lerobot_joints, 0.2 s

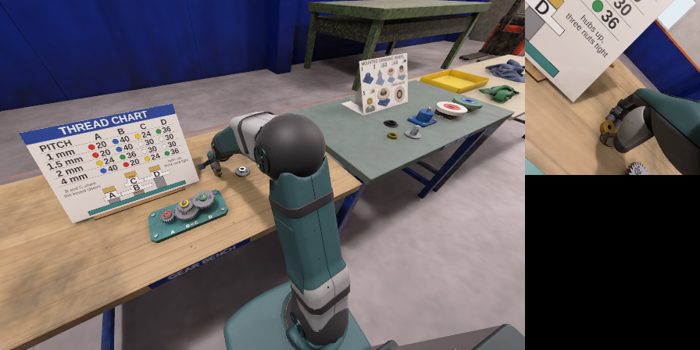R joints -8 20 106 17 0, 627 93 895, 0 0 -100, 99 14 0, 19, tips 15 31 124, 21 66 125, 4 65 124. Torso joints 491. Base. Camera 16 142 1446, 66 -27 -70, -38 -93 0
{"j1.pos": -7.8, "j2.pos": 20.1, "j3.pos": 105.9, "j4.pos": 16.9, "j5.pos": -0.2, "grip.pos": 20, "thumb_x.pos": 15.0, "thumb_y.pos": 31.1, "thumb_z.pos": 123.5, "index_x.pos": 21.4, "index_y.pos": 66.3, "index_z.pos": 125.0, "middle_x.pos": 4.0, "middle_y.pos": 64.6, "middle_z.pos": 124.3, "t1.pos": 490.9, "forward.pos": 0.0, "left.pos": 0.0, "turn_left.pos": 0.0}

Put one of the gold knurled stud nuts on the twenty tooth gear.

{"j1.pos": -7.8, "j2.pos": 20.0, "j3.pos": 105.8, "j4.pos": 17.1, "j5.pos": -0.3, "grip.pos": 5, "thumb_x.pos": 17.0, "thumb_y.pos": 47.3, "thumb_z.pos": 118.4, "index_x.pos": 20.6, "index_y.pos": 53.0, "index_z.pos": 121.1, "middle_x.pos": 4.2, "middle_y.pos": 61.5, "middle_z.pos": 123.3, "t1.pos": 490.9, "forward.pos": -0.1, "left.pos": 0.0, "turn_left.pos": 0.0}
